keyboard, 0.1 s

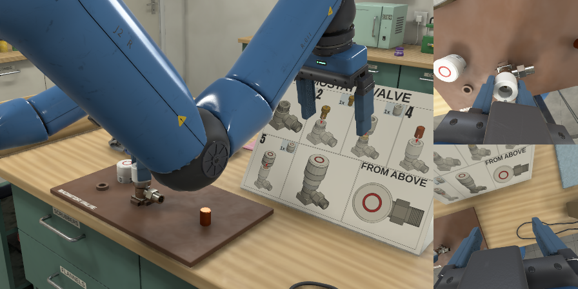R 194 235 744, 19 96 20, 69 2 -73, 94. L -156 417 934, 0 100 0, 37 0 -93, 41. Camera 503, 0 36 93, 100 -1 0

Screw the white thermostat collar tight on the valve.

L> f1 e12 x5
